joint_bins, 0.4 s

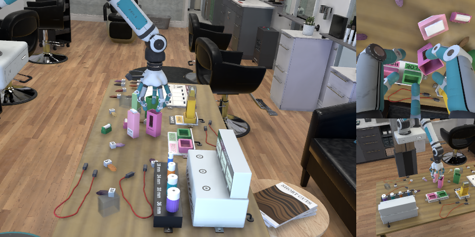R joints -13 49 89 0 42 -30, 641 134 153, 0 0 -100, 72 69 0, 66, tips 0 -41 146, 40 -13 147, 24 33 147, -24 33 147, -39 -13 147. Torso joints 846. Camera 517 -1210 703, 16 90 -41, 99 -13 8

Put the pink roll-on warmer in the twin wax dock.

118 142 108 130 134 135 108 128 128 128 128 128 128 128 128 128 128 128 128 128 128 128 128
